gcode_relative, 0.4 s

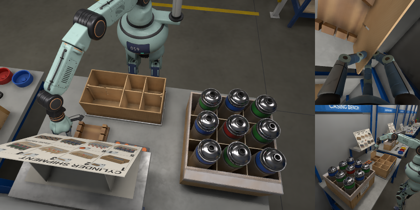R 733 -221 169, 32 1 -95, 95 2 32, 0, tips 0 -10 146, 6 5 146, -4 5 147. Base. Camera 962 260 1083, -47 -7 -88, -16 99 0

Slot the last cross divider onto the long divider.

G91 G1 X-19.9 Y6.1 Z53.1 A-2.7 B2.0 C7.8 S25.7
